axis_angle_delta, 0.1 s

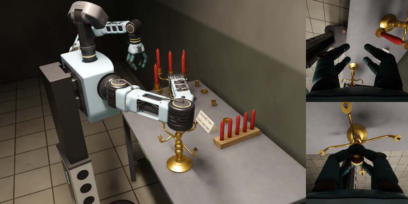R 348 -224 1007, 0 0 -100, -21 -98 0, 0, tips 19 -5 129, 19 4 129, -19 7 130, -19 -9 130. L 382 218 1140, 0 0 -100, 100 2 0, 32, tips 18 24 131, 19 -24 131, -19 -24 131, -19 24 131. Base. Camera -322 -1250 1828, 41 77 -50, 86 -50 -7

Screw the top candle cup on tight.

right position: 0.0 0.0 0.2; rotation: 0.00 0.01 1.00 6.5; thumb: -0.1 -0.6 0.0; index: 0.0 0.5 0.0; middle: 0.0 0.2 -0.1; ring: 0.0 -0.1 -0.1
left position: 0.0 0.0 0.0; gripper: 3.2; thumb: 0.0 0.1 0.0; index: 0.0 0.0 0.0; middle: 0.0 -0.1 0.0; ring: 0.0 0.0 0.0
base: 0.0 0.0 0.0
